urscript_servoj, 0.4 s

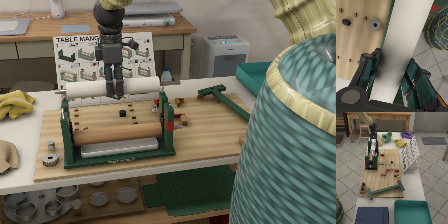R joints 146 -5 -11 106 15 -41 117, 724 -281 245, 0 -1 -100, -71 70 0, 49. Torso joints 658. Base. Camera 64 462 706, 46 -74 -49, -84 -54 2
servoj([2.5407, -0.0838, -0.1852, 1.8533, 0.2542, -0.7212, 2.0473])
rq_move(143)
set_torso([0.658])
set_base([0.000, 0.000, 0.0000])

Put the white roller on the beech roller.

servoj([2.4948, -0.0844, -0.1633, 1.9069, 0.2760, -0.6229, 2.0398])
rq_move(163)
set_torso([0.659])
set_base([0.000, 0.000, 0.0002])
